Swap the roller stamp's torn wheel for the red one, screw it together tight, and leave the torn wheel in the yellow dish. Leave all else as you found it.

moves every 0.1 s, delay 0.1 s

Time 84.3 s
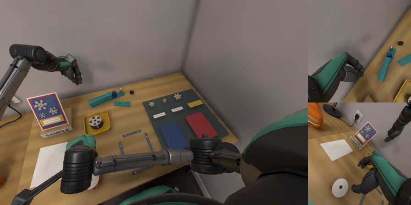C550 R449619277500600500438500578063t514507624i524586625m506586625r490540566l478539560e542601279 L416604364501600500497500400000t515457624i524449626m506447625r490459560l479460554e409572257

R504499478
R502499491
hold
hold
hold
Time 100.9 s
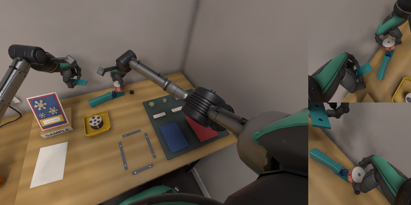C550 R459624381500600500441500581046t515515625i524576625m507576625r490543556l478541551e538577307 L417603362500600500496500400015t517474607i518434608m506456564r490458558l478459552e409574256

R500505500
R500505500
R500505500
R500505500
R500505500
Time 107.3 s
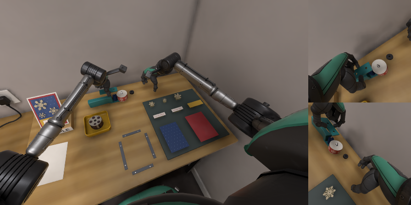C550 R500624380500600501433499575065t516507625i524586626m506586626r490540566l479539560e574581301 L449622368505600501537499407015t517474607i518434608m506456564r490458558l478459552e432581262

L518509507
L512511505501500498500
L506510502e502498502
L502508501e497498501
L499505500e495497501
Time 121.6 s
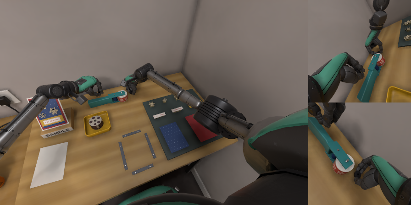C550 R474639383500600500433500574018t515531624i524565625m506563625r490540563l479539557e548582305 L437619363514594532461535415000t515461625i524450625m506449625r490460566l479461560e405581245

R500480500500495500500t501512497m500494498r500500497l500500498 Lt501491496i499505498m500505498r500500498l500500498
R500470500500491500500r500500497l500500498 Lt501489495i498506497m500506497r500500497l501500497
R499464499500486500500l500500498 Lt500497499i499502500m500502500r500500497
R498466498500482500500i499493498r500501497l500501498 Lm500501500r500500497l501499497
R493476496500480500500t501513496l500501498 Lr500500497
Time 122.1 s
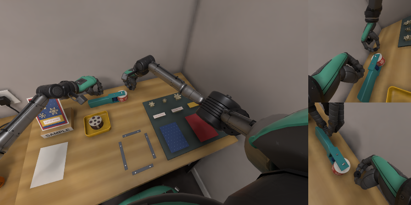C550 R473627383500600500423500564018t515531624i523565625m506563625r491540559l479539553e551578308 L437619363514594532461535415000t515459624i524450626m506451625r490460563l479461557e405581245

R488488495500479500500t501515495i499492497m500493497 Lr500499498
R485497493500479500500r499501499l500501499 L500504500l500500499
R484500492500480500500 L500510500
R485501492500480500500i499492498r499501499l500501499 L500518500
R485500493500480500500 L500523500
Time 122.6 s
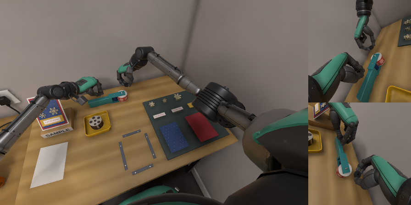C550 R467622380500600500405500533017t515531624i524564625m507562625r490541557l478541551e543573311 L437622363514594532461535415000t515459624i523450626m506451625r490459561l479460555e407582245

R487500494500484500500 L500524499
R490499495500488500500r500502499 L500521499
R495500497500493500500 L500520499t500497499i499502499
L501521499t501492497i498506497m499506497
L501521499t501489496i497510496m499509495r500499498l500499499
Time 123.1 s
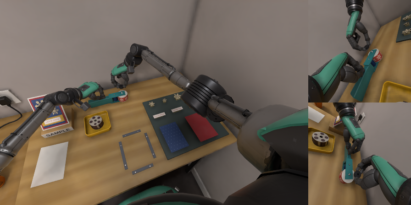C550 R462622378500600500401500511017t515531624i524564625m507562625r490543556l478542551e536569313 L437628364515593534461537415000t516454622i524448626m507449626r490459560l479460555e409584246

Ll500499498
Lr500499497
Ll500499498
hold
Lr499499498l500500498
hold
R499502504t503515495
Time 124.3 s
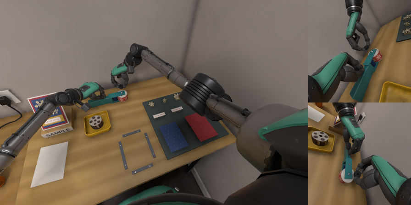C550 R462622379500600500401500511017t516531624i524565625m507562625r490543556l478542551e535568313 L437628364515593535461538416000t516451621i524447626m506449624r490457556l478459551e409584246

hold
L500521498
Rt501514495 L500523498
hold
L499524497
hold
L499525497
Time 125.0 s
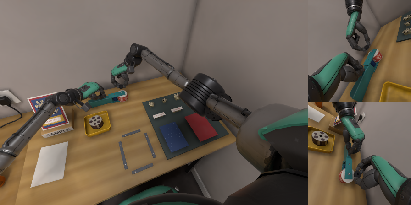C550 R462622379500600501401500511017t516531623i524565625m507562625r490543556l478542551e535568313 L437628365515592535461538416000t516451621i524447626m506450623r490457556l478459551e409584246

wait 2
R499503500
R500504496
R501506493t500514496
R501506492
R500507494
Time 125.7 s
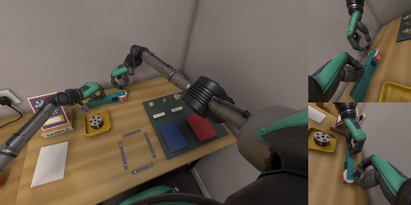C550 R462623376500600501401500511017t516531624i524565625m507562625r490543556l478542551e539572312 L437628365515592535461538416000t516451621i524447626m506450623r490457556l478459551e409584246

R499506497
R499506501
R499506503
R498506503
hold
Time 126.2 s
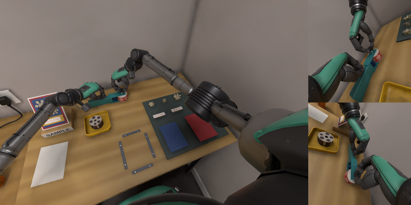C550 R463625374500600501401500511017t515531624i524564625m507562625r490543556l478542551e539574311 L437628365515592535461538416000t516451621i524447626m506450623r490457556l478459551e409584246

R498504502
R499504502
R500504502
R501504503
hold
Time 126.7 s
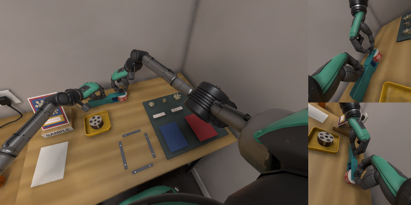C550 R462625374500600501401500511017t515531624i524564625m507562625r490543556l478542551e540574311 L437628365515592535461538416000t516451621i524447626m506450623r490457556l478459551e409584247

R500505504
hold
R499505504
R499506503
hold
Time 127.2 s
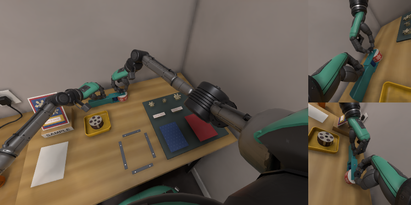C550 R462626374500600501401499511017t515531624i524564625m507562625r490543556l478542551e539574311 L437628365515592535461538416000t516451621i524447626m506450623r490457556l478459551e409584247

R500505503
hold
R500503503
Rt502514496i498491497m499492497
hold
R500503503499511499500
R500504503499532499500
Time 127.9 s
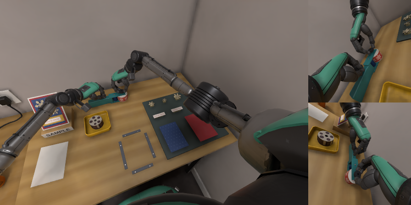C550 R462627374500600500401500512017t515532624i524565625m506562625r490543556l478542551e540575311 L437628365515592535461538416000t516451621i524447626m506450623r490457556l478459551e409584247

R500505502499548500500
R500505502500554500500
R500505502500555500500
R500505501499557500500
R500505501499559500500
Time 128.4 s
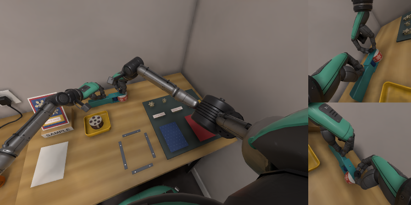C550 R462627374500600500442500581017t515532624i524565625m506562625r490543556l478542551e543584304 L437628365515592535461538416000t516451621i524447626m506449623r490457556l478459551e409584247

R499505501499560500500
R499505501499555499500
R499501501499535499500
R499499502
R500499502500503499500
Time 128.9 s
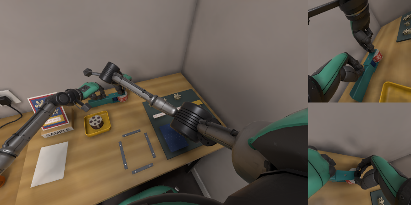C550 R462627373499600500519500598017t516532624i524565625m506562625r490543556l478542551e528583300 L437628365515592535461538416000t516451621i524447626m506450623r490457556l478459551e409584246

hold
hold
Rt501512497i499489497m500495498
R499499503t500506499i499495499m500497499
Rt500499500i499500500m499500500
Ri499501500m500501500
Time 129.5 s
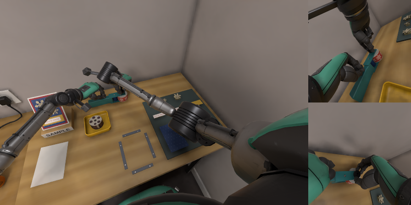C550 R462626373500600501520499598017t516531624i524566625m506562625r490543556l478542551e528583300 L437628365515592535461538416000t516451621i524447626m506450623r490457556l478459551e409584246

Rt500499500i500502500m500502500
R498499503t500498500i500502500m500503500
R498499503t500497500i500503500m500504500
R498497503t499493500i500506500m500508500r500499502l500499501
R498496502t499493500i500504500m501507500r500498506l501498505
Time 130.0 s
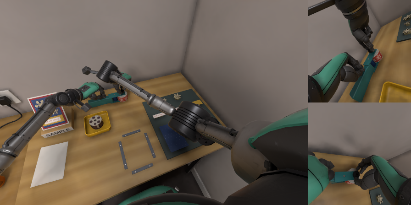C550 R462625373500600501520499598024t516528624i524569625m505566625r490543556l478542551e528583301 L437628365515592535461538416000t516451621i524447626m506450623r490457556l478459551e409584246

R490497500i500502500r500499504l500499504
R483500497r500499507l500499503
R485508497499496499500m500501500l500500502
R495514499499492499500t500499500r500499505
R508513501500490500500r500500502l501500502
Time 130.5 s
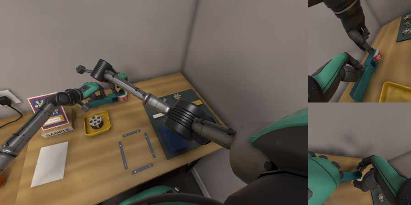C550 R458624371500600500517500599035t515522624i524573625m506572624r490541564l478540556e525582300 L437628365515592535461538416000t516451621i524447626m506449623r490457556l478459551e409584247

R516510499499490500500r500500501
R522509500499490500500m500502502r500500501l500500502
R522509499498491499500m500503503l500500502 L499526497
R519509495498491499500m500505503
R513508490498490499500m500502501
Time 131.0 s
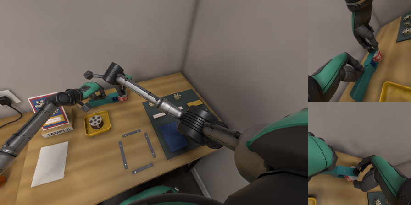C550 R465625370500600502499498600037t515521624i524574625m506573626r490540566l478540559e538588299 L437628365515592535461538416000t516451621i524447626m506449623r490457556l478459551e409584247

R509502492498490499500m500500499
R501496499498490499500i499492499
R482495508498490500500i499490499
R465498513499489500500i500490499
R471508510499490500500i500499500
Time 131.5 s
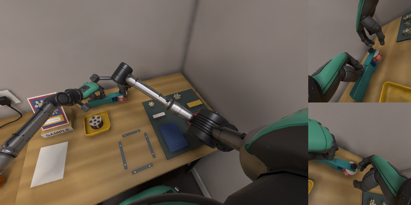C550 R464623368500600500482500598036t515521624i523571625m506573625r490540566l478540559e538587300 L437628365515592535461538416000t516451621i524447626m506449623r490457556l478459551e408584246

R488514506500490500500i500502500
R507513505500490500500e515502502
R516509506500490500500e523503503
R522509509499490499500m500501502
R522508509499490499500m499502503
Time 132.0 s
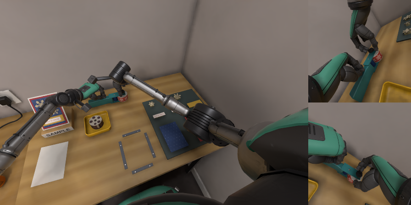C550 R462625371499600502465498594035t515521624i523572625m507570623r490540566l478540559e543586302 L437628365515592536461539416000t516451621i524447626m506449623r490457556l478459551e409584247

R521508503498492499500m499504503
R518507495498493499500
R512502495i500497500m500500499
R502496498i500492500
R480495500i500491499
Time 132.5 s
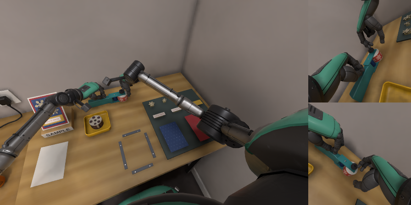C550 R470624370500600501454499589039t515521624i524578626m506573625r490540566l478540559e551587301 L437628365515592535461538416000t516451621i524447626m506449623r490457556l478459551e408584246

R462498501i500491499
R468508502i500499500
R487514504i500502500
R505513506
R515509508
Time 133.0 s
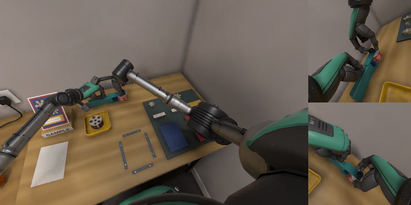C550 R460625370500600501454499589035t515521624i524571625m506571624r490540566l478540559e542586302 L437628365515592535461539416000t516451621i524447626m506449623r490457556l478459551e409584247

R520509511m500501502
R521509510
R520508502m500504503
R518507495m500502501
R512502494
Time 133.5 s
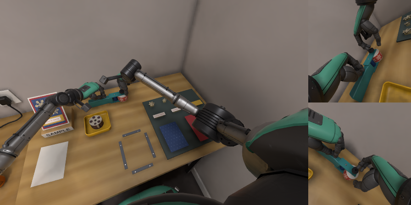C550 R468625371499600501454498589039t515521624i525577625m506573626r490540566l478540559e550587301 L437628365515592535461539416000t516451621i524447626m506449623r490457556l478459551e409584247

R503496498i499492500m500499499
R481495500i499489499
R463499501
R468508502i500499500
R487513504
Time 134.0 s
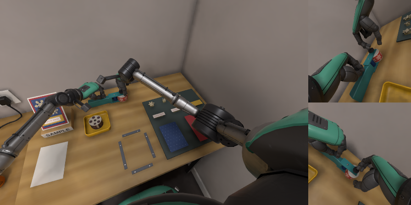C550 R461623369500600500454500589035t515521624i523570625m506572625r490540566l478540559e542586302 L437628365515592535461538416000t516451621i524447626m506449623r490457556l478459551e409584246

R505512506i500502500
R515509508
R520509511i500501500m500502502e517501502
R521509510
R520508502
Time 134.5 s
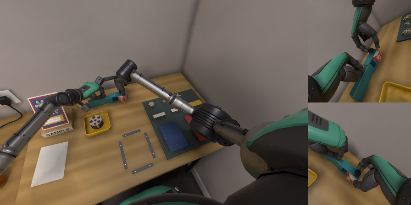C550 R464625372499600501454499589035t515521624i523572625m507570624r490540566l478540559e547586303 L437628365515592536461539416000t516451621i524447626m506449623r490457556l478459551e409584247

R518507494
R512502494
R506496498i499492499
Ri500489499
R499497501i500490499
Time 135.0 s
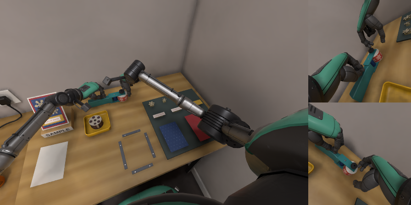C550 R470623369500600501454499589038t515521624i523575625m507573626r490540566l478540559e551587301 L437628365515592535461538416000t516451621i524447626m506449623r490457556l478459551e408584246

Ri500499500
hold
Ri500503500
hold
R499503503
R498504504
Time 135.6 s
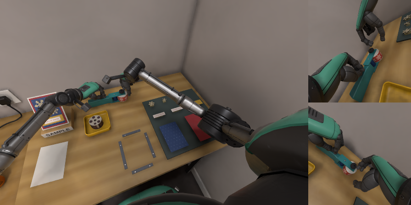C550 R470623369500600500454500589036t515521624i524572625m507573626r490540566l478540559e551587302 L437628365515592535461538416000t516451621i524447626m506449623r490457556l478459551e409584246

hold
hold
hold
R479503503
R462504503
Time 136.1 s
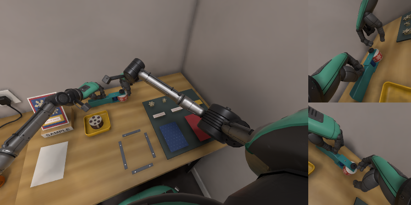C550 R468623370500600500455500589036t515521624i524573625m507573626r490540566l478540559e549587302 L437628365515592535461538416000t516451621i524447626m506449623r490457556l478459551e408584246

R466509502
R486514503 L499526497
R505512506
R514508509
R520507511m499499500
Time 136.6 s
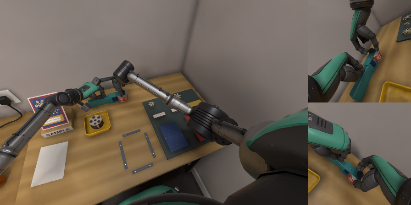C550 R462626371500600501454499589037t515521624i524573625m507574626r490540566l478540559e543586302 L437628365515592535461538416000t516451621i524447626m506449623r490457556l478459551e409584247

R520506509
R519505502m499497499
R516504494i499495500m500499500
R510498493i499493500
R500494497i499490500
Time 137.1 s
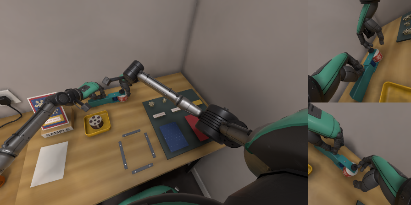C550 R470625370500600501455499589038t515521624i523577626m506572625r490540566l478540559e551588301 L437628365515592535461538416000t516451621i524447626m506449623r490457556l478459551e408584246

R479494500i500491499
R462499501
R468508502i501500500
R487513504i500503500
R505512507e506500501
